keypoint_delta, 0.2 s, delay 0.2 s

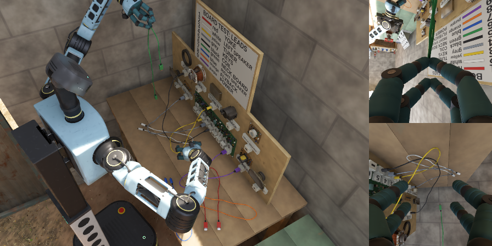R 11 1130 841, -24 64 73, -95 0 -31, 61, tips 19 -39 131, 19 38 131, -19 39 131, -19 -39 131. L -146 668 1159, 73 50 -46, 53 0 85, 0, tips 18 4 132, 19 -8 132, -19 -5 133, -19 5 133. Base. Camera 1318, 0 75 66, 100 0 0

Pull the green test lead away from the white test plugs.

R500500500504500501496500499t500500500i500500500m500500500r500500500 L500500500t500488494i500519491m500521489r500479489 B500500500
